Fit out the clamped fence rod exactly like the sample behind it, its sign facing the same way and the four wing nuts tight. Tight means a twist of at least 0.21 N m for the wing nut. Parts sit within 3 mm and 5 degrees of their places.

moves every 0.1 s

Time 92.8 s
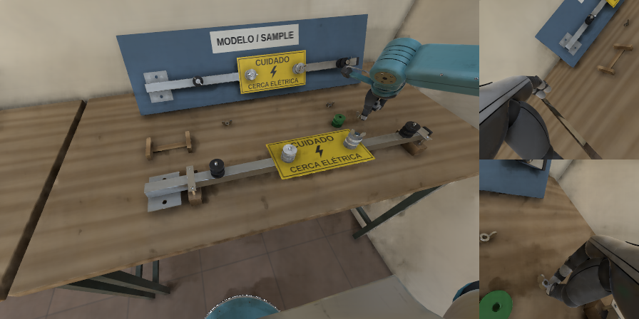C551 R596591369501600501578499563000t515542624i518554625m507544568e615529293 L396550292500600499498499400096t515533610i521374610m504374612e366531208 E486551

R522462467502483499500
R527462458503479499500
R528465457503479499500m500500497
R526471460503480499500
R522479466502481499500e510533452
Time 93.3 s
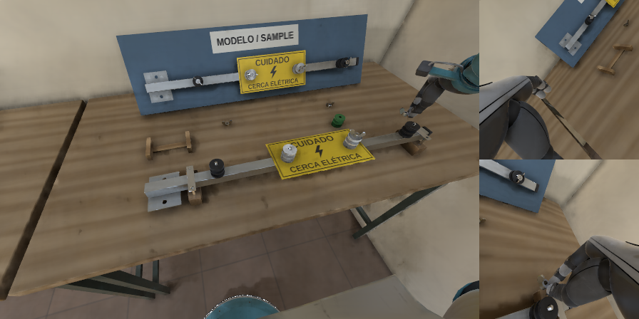C551 R610574348501600508551493586000t515542624i518554625m507544564e631541263 L396550292500600500498500400096t515533610i521374610m504374612e366531208 E486551

R515493478501488500500m500501499e504527468
R508505489
R503507496
Rt503513495
hold
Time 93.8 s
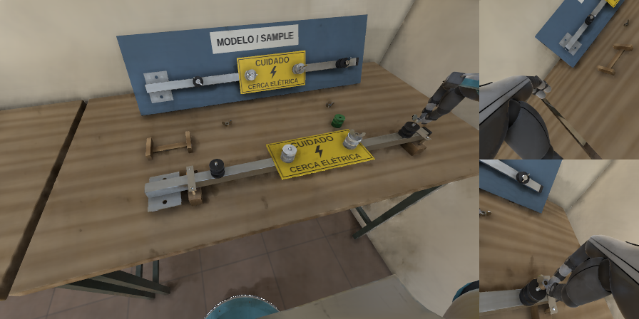C551 R613575344500600508544492589000t515542624i518554625m507545563e632549254 L396550292500600500498500400096t515533610i521374610m504374612e365531208 E486551

hold
R499502499503500495500
R498504498506500491500
R498504498505500493500
R499504500502500497500
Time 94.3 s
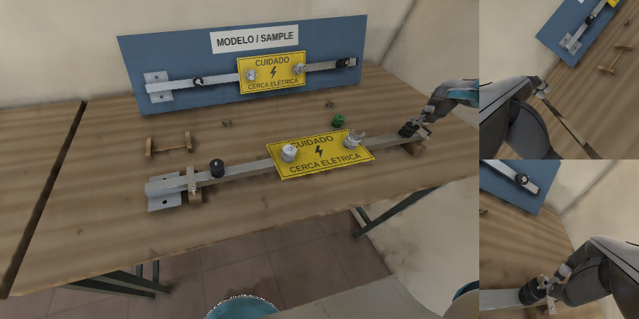C551 R612576343509599514543483589000t516542624i518554625m507545563e632550252 L396550292500600500498500400096t515533610i521374610m504374612e366531208 E486551

R500504500
R500503500500501500500
R500502499500508500500
R499502499500516500500t504513495
R498502499500520500500
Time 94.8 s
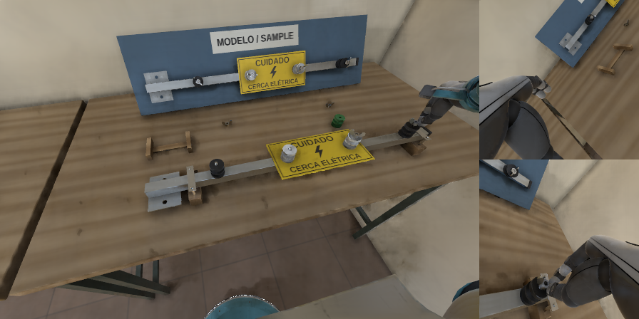C551 R612577343511598513556483581000t515542623i518554625m507545563e632548255 L396550292500600500498500400096t515533610i521374610m504374612e366531208 E486551

R498502499499521500500
R498502499499521500500
R498502499500521500500
R498501499500521500500
R498501499499520500500
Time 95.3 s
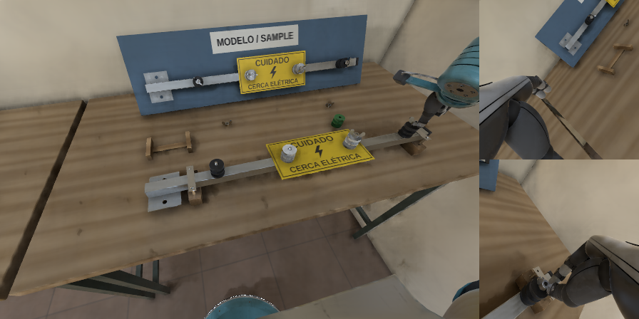C551 R611577342515599508582483555000t515542623i518554625m507545563e630539266 L396550292500600500498500400096t515533610i521374610m504374612e365531208 E486551

R499499500499513500500
R499497500t506512496
hold
hold
hold
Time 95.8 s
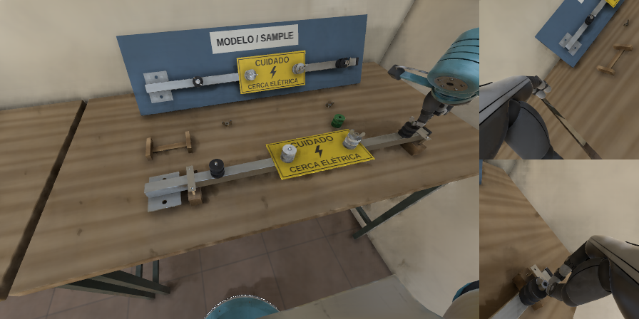C551 R611576342516599506586483549000t516542624i518554625m507545563e628537270 L396550292500600500498500400096t515533610i521374610m504374612e365531208 E486551

R500499500t503507498i500493497
R499501500t500500499i500499500
R498501500t500499500i500501500
R497501500t500498500i500501500
R496501499t501497500i500501499
R496501499t501496500i500502499
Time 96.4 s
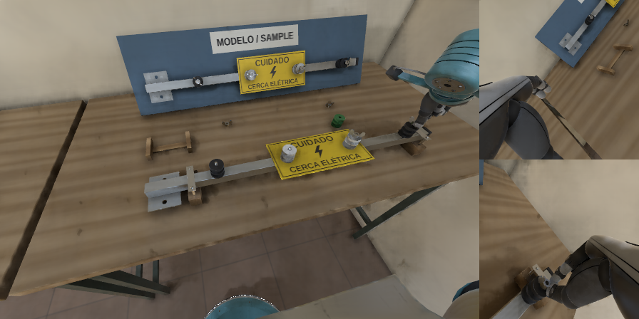C551 R610577342516599506586483549000t515539624i518559626m507545563e628536271 L396550292500600500498500400096t515533610i521374610m504374612e365531208 E486551

R495501499t501489500i499507499m500499504
R495501499500500502500t500485501i498513499m500498507
R496500499497500509500t500482501i498519499m500498507
R498500498494499515500i498515499m500500506
R497500490495493511500i499505500m500501505
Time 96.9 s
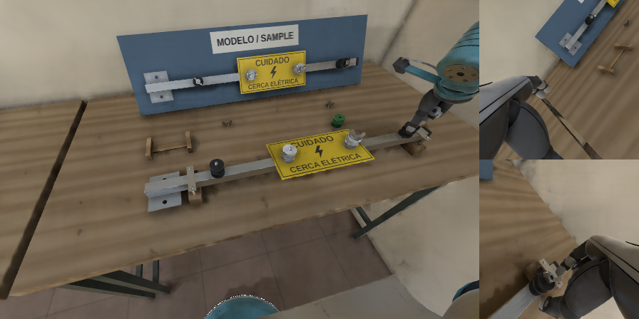C551 R608577341502600501586498551026t515520625i515579625m507543571e629537270 L396550292500600500498500400096t515533610i521374610m504374612e365531208 E486551

R494500482498488504500i500498501
R489500483500485501500i500496501
R485500491500484500500i500495500
R485500504500484500500i500493500
R490500515500485500500
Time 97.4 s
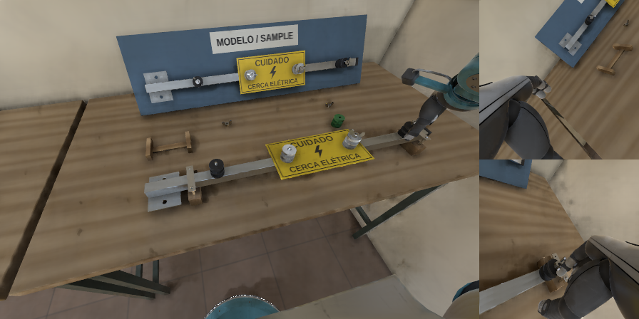C551 R603577336501600501572499570027t515518625i513578625m507544574e631541263 L396550292500600500498500400096t515533610i521374610m504374612e365531208 E486551

R498500521500484501500i502493500e498502502
R507500521500484500500i502497500e500506498
R517501511500484500500i501502500
R523502499500484500500i501504500
R522501486500485500500i500505500
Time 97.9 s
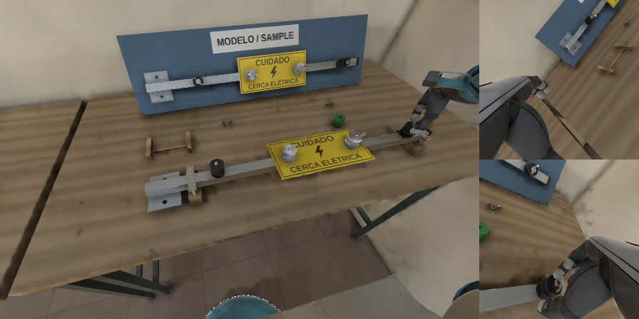C551 R608577342500600501546499589024t515519625i517571625m507544574e631545259 L396550292500600500498500400096t515533610i521374610m504374612e366531208 E486551

R518501479500485500500i499506500
R509501477500485500500
R500501479500485500500e498518477
R490501489499485500500e498509492
R484500501499485500500i500495500e500503501
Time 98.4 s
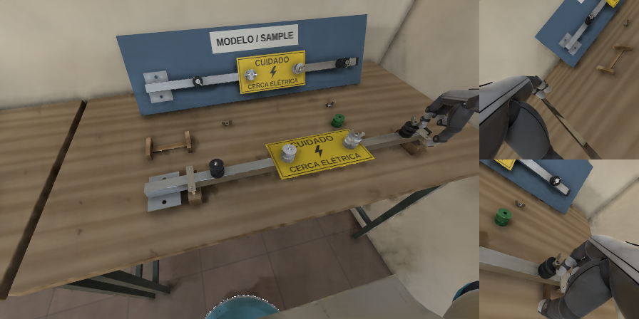C551 R609577333501600501523499597028t515519625i515579625m507544574e631554246 L396550292500600500498500400096t515533610i521374610m504374612e365531208 E486551

R485500512500485500500i500495500
R490500519500484500500
R500500520500484500500
R512501517500484500500i501504501
R522501507500484500500i500505501
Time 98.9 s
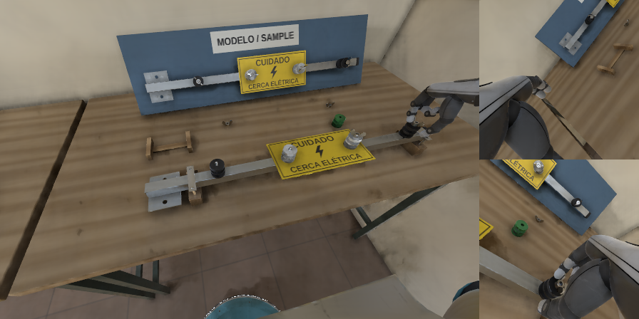C551 R608577341501600501491499600024t515518625i516571625m507544574e632551251 L396550292500600500498500400096t515533610i521374610m504374612e366531208 E486551

R527501498500485500500
R525501489500485500500i499504500
R518501484500485500500e498512490
R505501483499485500500
R492501487499485500500i500496500
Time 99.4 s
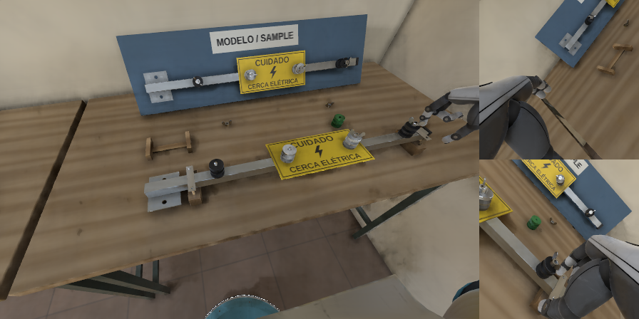C551 R616578335500600501464499593028t515519625i515579626m507544574e631555247 L396550292500600500498500400096t515533610i521374610m504374612e365531208 E486551

R484500495499485500500i500495500
R480500504500484500500
R484500513500484500500i502497500
R492501519499484500500
R506501520499484500500i501503500
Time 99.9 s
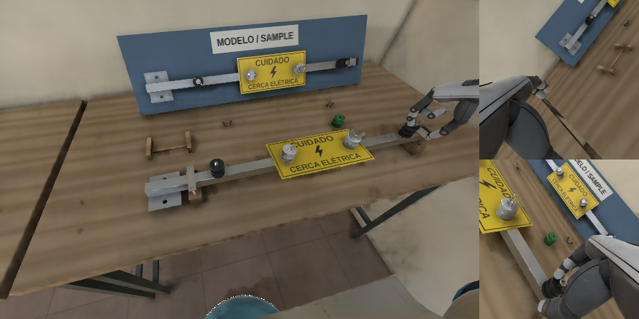C551 R610578340500600500440500580024t515518625i516571625m507544574e632550253 L396550292500600500498500400096t515533610i521374610m504374612e366531208 E486551

R518501517500485500500i500505500
R525500510500485500500
R527500502500485499500i499502500
R519501493500485499500i498499500
R509501486500485500500
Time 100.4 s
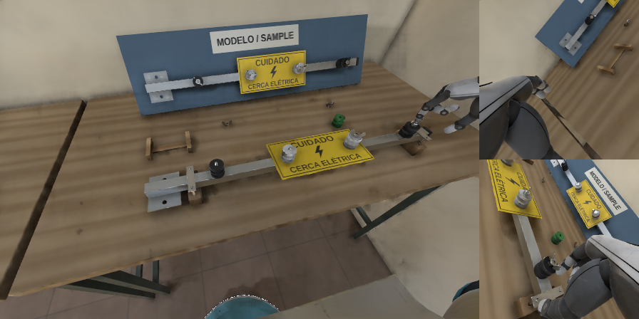C551 R620578341500600501420500560028t515519625i514580626m507544574e631544261 L396550292500600500498500400096t515533610i521374610m504374612e365531208 E486551

R495500485500485500500i500495500
R486500488500485499500
R480500497499484499500i501496500
R480501505499484500500i502498500
R487501515499484500500
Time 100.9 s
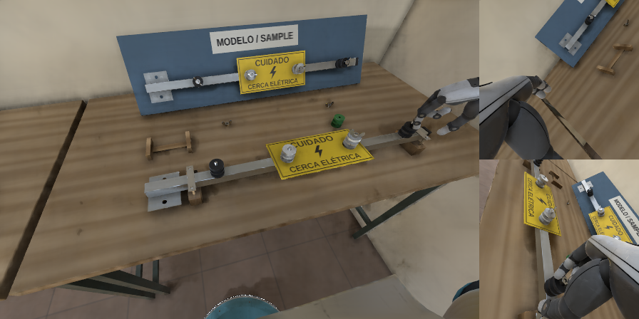C551 R613578339500600500406500535024t515518625i516571625m507544574e631541264 L396550292500600500498500400096t515533610i521374610m504374612e366531209 E486551

R498501523500484500500i500503500
R510500524500484499500i500504500
R519501522500485499500i499504500
R521501513500486499500
R518501502501485499500i499497500
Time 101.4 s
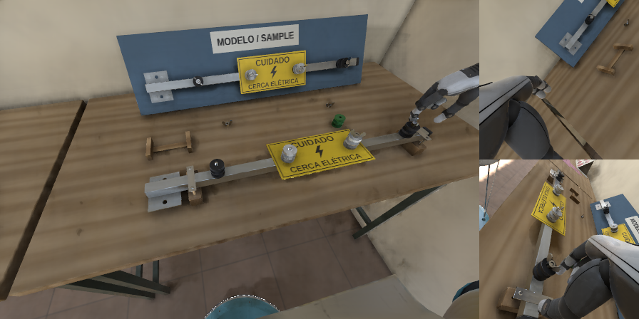C551 R619578348500600500400500508028t515519625i515580625m507544574e622530283 L396550292500600499498499400096t515533610i521374610m504374612e366531208 E486551

R510501490501485499500i499495500
R503501484500486499500i500494500
R502499490499491499500i501493499
R504497498
hold
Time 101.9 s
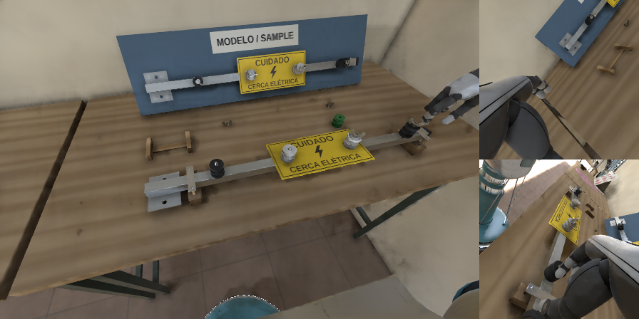C551 R622577345500600501400500491025t515518625i515573625m507544574e620529286 L396550292500600500498500400096t515533610i521374610m504374612e365531208 E486551

R501499501500499500500i501500501
Ri500502501
hold
hold
R497493500t500506500i500494500
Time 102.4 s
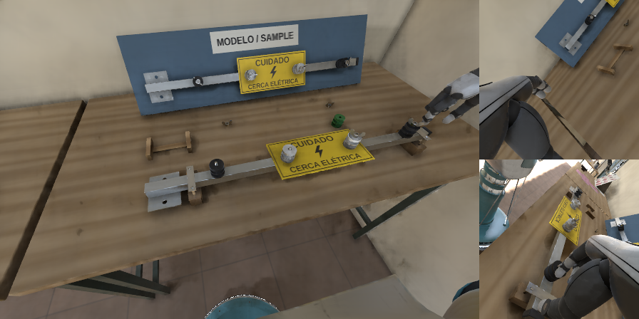C551 R622577345500600500400500491025t515519625i515575626m507544574e620529286 L396550292500600500498500400096t515533610i521374610m504374612e365531208 E486551

R492486500t500512500i500488500
R481487500500498500500t500504499i500497499
R472494499500497500500t500509498i501492498m500500498
R474501500500496500500t500503500i500496500m499500500
R482505500500495500500t500502501i500498501
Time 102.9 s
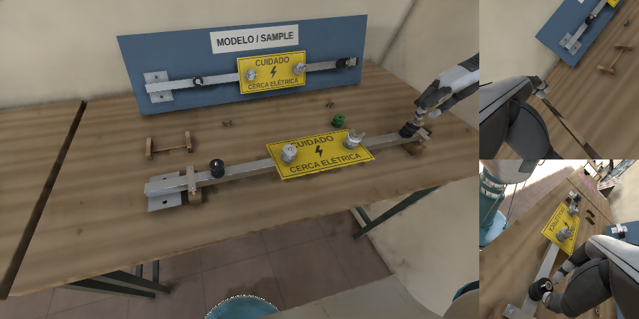C551 R611573345501600501401501486009t515529624i515564625m506544573e622529284 L396550292500600500498500400096t515533610i521374610m504374612e366531208 E486551

R491510500t500501501i500498501m500500501
R497513500500501501500t500502499i500497499
R500509500500514501500t501509498i501490498m500500498
R500504500500526500500t500503499i500498499m500500501
R500500499500532500500t500506499i500495499m500500499
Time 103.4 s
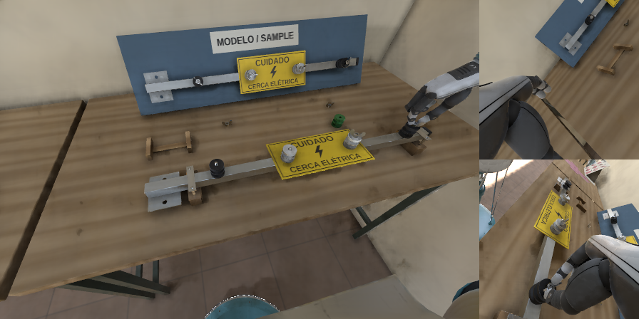C551 R610577345501600500400501508003t515534623i516560625m506544573e625532279 L396550292500600500498500400096t515533610i521374610m504374612e366531208 E486551

R501500500501533501500t500497501i500503501m500500501
R501500501501533501500
R501500501500533500500t502503500i500497499m500500499
R500500501500534500500t502505499i500495499m500500497
R501500501501534501500t502504499i499497499e505519475
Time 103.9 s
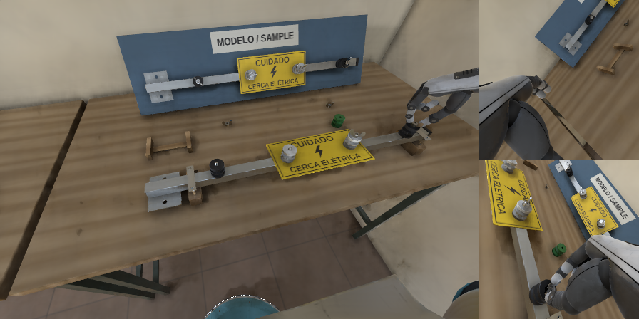C551 R610577345501600500423501563004t512533624i516560625m506544572e631540264 L396550292500600500498500400096t515533610i521374610m504374612e366531208 E486551

R501500500501534501500t503502500i500499500m500500497
R501501501501533500500
R502501501500530500500t504501500i499500500
R502501501500528500500m500500501e501507489
R502501501500526500500
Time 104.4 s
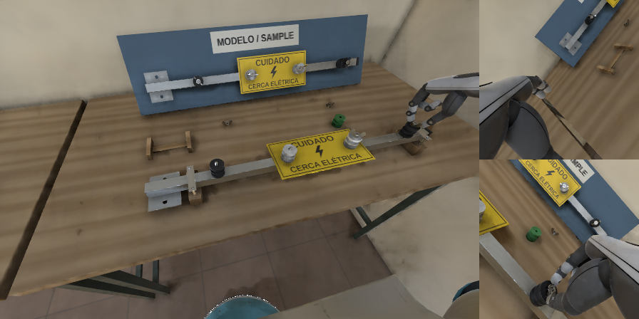C551 R609577345500600501466500594005t509531624i517560625m506544570e632546255 L396550292500600499498499400096t515533610i521374610m504374612e366531208 E486551

R502500501500526500500i499501500
R503500500500526500500t507501500m500500501
R503501500500527500500m500500501e500500499
R503501500500527500500
R503501500500525499500m500500501
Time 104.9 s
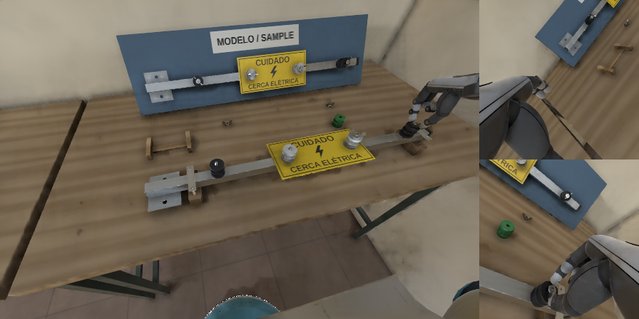C551 R609577345499600501510499599005t506531623i517559625m506544571e632546253 L396550292500600500498500400096t515533610i521374610m504374612e366531208 E486551

R503501500500517499500
Rm500500501
hold
hold
R503499499499494499500i499503500
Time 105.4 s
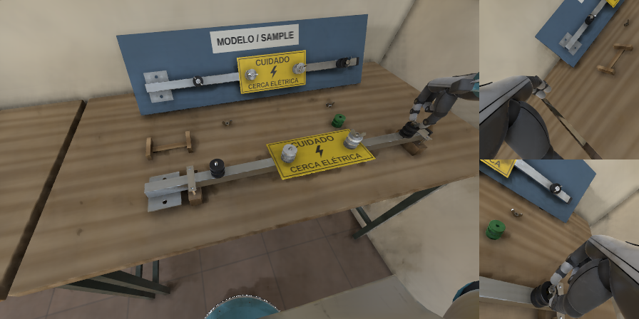C551 R609577345500600502518498598005t505531623i518559625m506544572e632545254 L396550292500600499498500400096t515533610i521374610m504374612e366531208 E486551

R503497501499487499500t510500501i498504500m500500501
R499489507499489500500t510498501i499505500m500500502
R494481516499494500500i498506501
R482488534500494499500t509499501i498506501
R471505550500490499500t507500500i499502500
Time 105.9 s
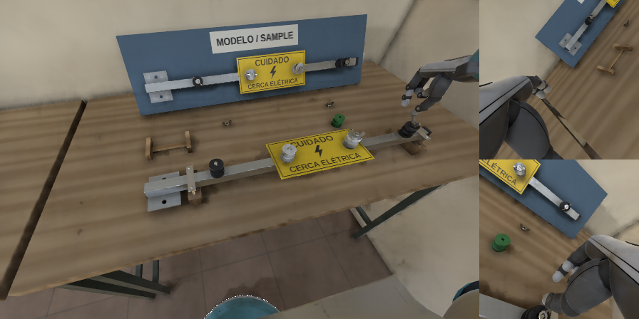C551 R604572355500600501500499600012t515528625i516566626m506544574e631541261 L396550292500600500498500400096t515533610i521374610m504374612e366531209 E486551

R468516557499488500500t501500500
R469519558500488500500e476472555 Le500501500
R468520558500488499500
R469518558501489499500
R471521553501489500500
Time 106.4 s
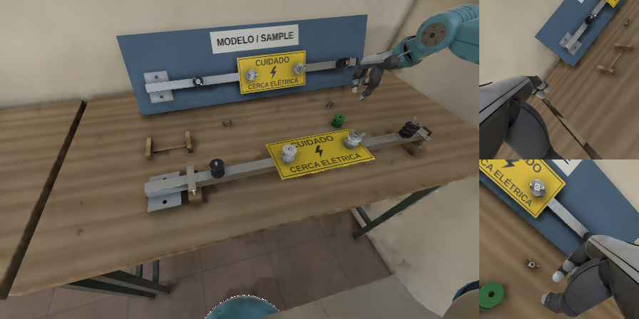C551 R588582385500600500480500598011t515528624i516565625m506544574e617528290 L396550292500600499498499400096t515533610i521374610m504374612e366532209 E486551

R476520546501490500500
R484519531501494500500
R490517517
R497510507
R500504502
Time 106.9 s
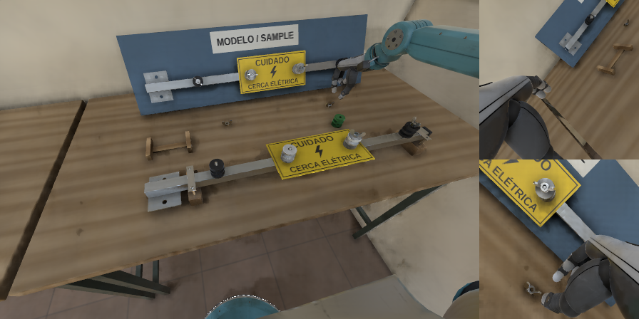C551 R582590396500600500473500596011t515528624i516565625m506544574e604532303 L396550292500600500498500400096t515533610i521374610m504374612e365532209 E486551

hold
hold
R500500500
R499505500t500501500i500499500
R498515499500502500500t500505499i500497499m500500499
R498521499500503500500t500502500i500499500m499500500
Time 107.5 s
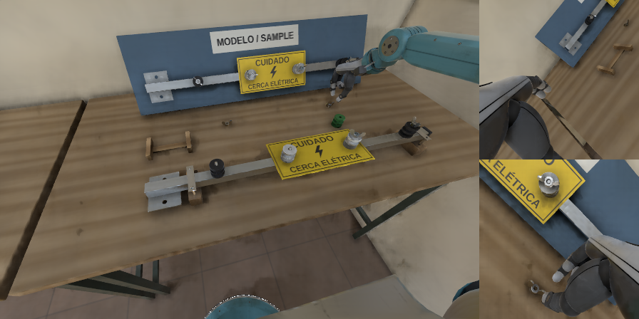C551 R581594396500600500474500597008t516530624i516564625m506544574e604533304 L396550292500600500498500400096t515533610i521374610m504374612e365532209 E486551

R499521499t500502500
R500515500t500506498i500495499m500500498
R500507500t500501500i500498500m501500500
Rt500504499i500497499
Rt499497501i499502501m500500501
Rt500501500i500499500
Rt500499501i500502501
Rt500503501i500497501
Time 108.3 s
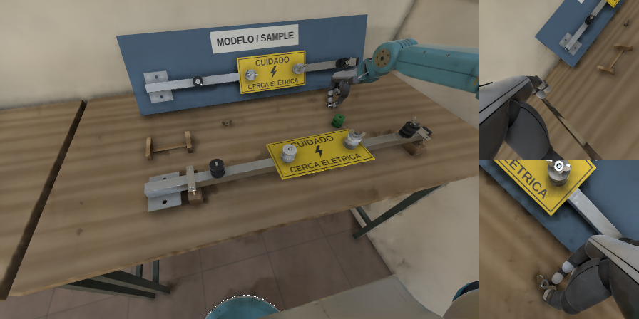C551 R581599396500600501475499597004t515533624i516562625m506544574e604535304 L396550292500600500498500400096t515533610i521374610m504374612e365532208 E486551

hold
Rt500505500i500495500
Rt500506500i501493500
Rt500506500i501493500
Rt500505500i501493500
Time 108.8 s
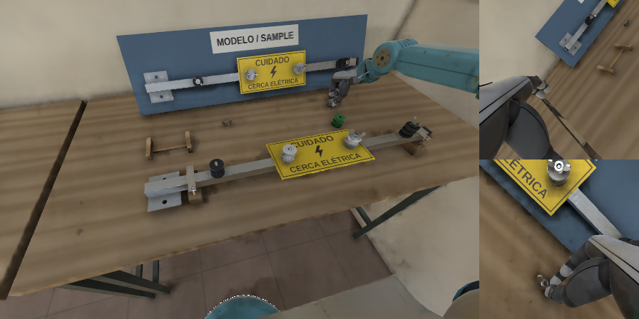C551 R581599396500600501475499597000t515539625i516556626m506544574e604535304 L396550292500600500498500400096t515533610i521374610m504374612e365532209 E486551

Rt500504498i501494498
Rt501509496i502490496m500500498
Rt501515494i502485494m500500497
Ri502485494m500500497
Rm500500497
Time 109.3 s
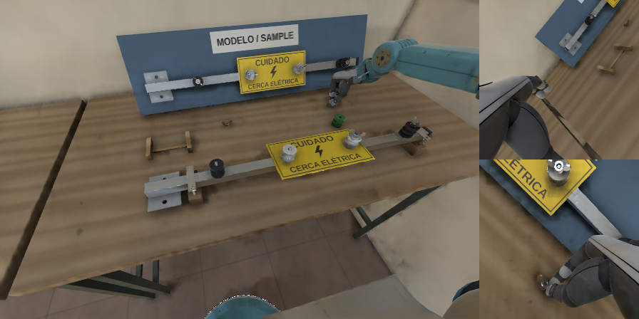C551 R581599396500600501475499597000t515541624i516553626m506544571e604535304 L396550292500600500498500400096t515533610i521374610m504374612e365532209 E486551

Rt502514495m500500497
Rm500500497
Rm500500497
hold
R498493497m500500497
R494480493
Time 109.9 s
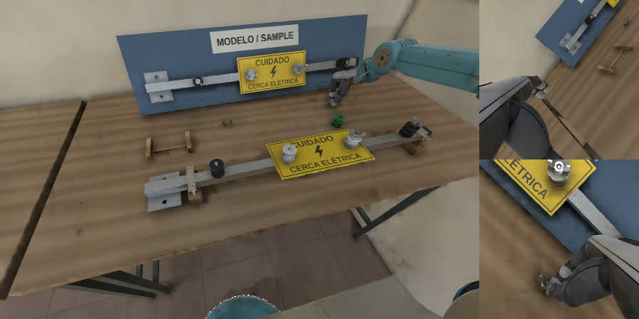C551 R581598395500600501475499597000t515541624i516553626m506544566e604535304 L396550292500600499498499400096t515533610i521374610m504374612e365532208 E486551

R487473484500493500500m500500497
R479476473500479500500
R471481463500468501500e518496482
R465483456500464502500m500501499e517498482
R461484452500464502500e514500485
